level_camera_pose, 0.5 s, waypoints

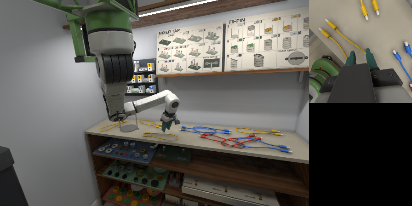R 48 423 887, -20 93 32, 79 -4 61, 33. Base. Camera 476, -2 26 97, 100 7 0
R512606472480593532579496561033 B500500500

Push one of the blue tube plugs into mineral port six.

R547603483447581525543500590033
